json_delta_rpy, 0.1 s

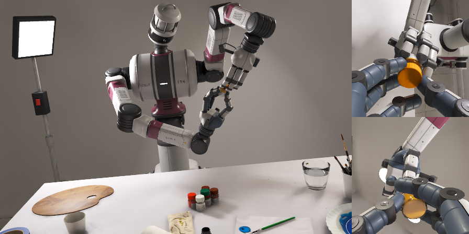R 564 230 339, 28 40 87, -34 -81 48, 19, tips 0 -15 144, 23 -8 139, 0 21 147, -23 14 146. L 582 251 370, -32 -46 -83, -95 10 31, 16, tips 0 16 144, 23 -13 145, 0 -18 147, -23 8 139. Camera 1786 92 550, -97 -3 -22, -1 99 -10

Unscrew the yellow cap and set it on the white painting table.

{"right": {"grip": 0.03}, "left": {"position": {"x": -0.3, "y": -0.5, "z": -0.1}, "rotation": {"roll": 0.8, "pitch": 1.3, "yaw": 2.3}, "grip": 0.01}}
